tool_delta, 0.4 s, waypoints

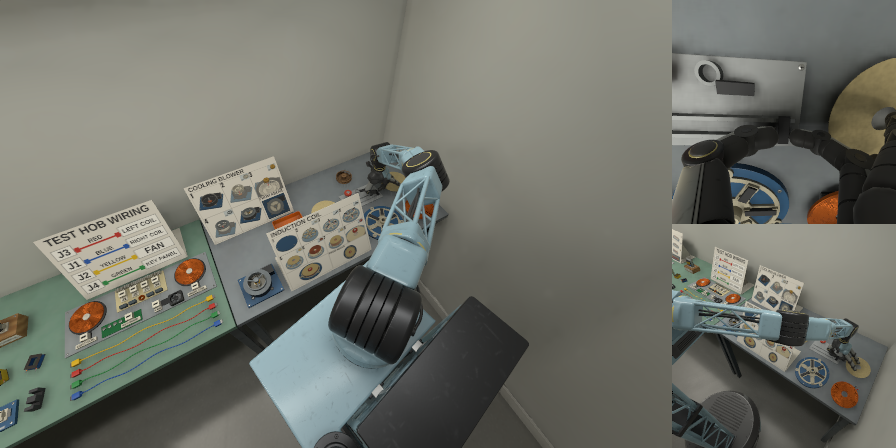R 225 1109 997, 5 100 2, 86 -6 50, 12, tips 0 -19 158, 30 124 157, 0 17 160, -30 124 157. Base. Camera 1132, 0 82 57, 100 0 0

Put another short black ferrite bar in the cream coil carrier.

R500500504500500500496t500503500i500500500m500497500r500500500 B500500500
